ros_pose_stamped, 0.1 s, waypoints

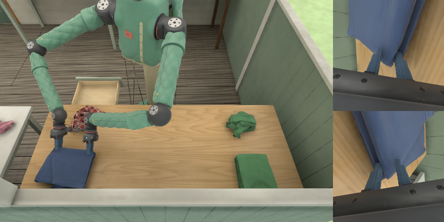R 878 -191 878, 68 22 -70, 66 21 72, 29. L 815 6 878, 69 22 -69, -66 -21 -72, 29. Base. Camera 1103 679 2116, -52 -25 -82, -44 90 1
right_pose: {position: {x: 0.8782, y: -0.1912, z: 0.8778}, orientation: {x: 0.544, y: 0.743, z: 0.317, w: 0.228}}
right_gripper: {position: 0.0290}
left_pose: {position: {x: 0.8147, y: 0.0058, z: 0.8783}, orientation: {x: -0.744, y: 0.541, z: -0.230, w: 0.317}}
left_gripper: {position: 0.0291}
base: {forward: 0.0000, left: 0.0000, turn_left: 0.000}

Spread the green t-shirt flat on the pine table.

right_pose: {position: {x: 0.8625, y: -0.1964, z: 0.8893}, orientation: {x: 0.543, y: 0.742, z: 0.318, w: 0.229}}
right_gripper: {position: 0.0330}
left_pose: {position: {x: 0.7992, y: -0.0002, z: 0.8895}, orientation: {x: -0.743, y: 0.543, z: -0.228, w: 0.317}}
left_gripper: {position: 0.0330}
base: {forward: 0.0004, left: -0.0002, turn_left: -0.001}
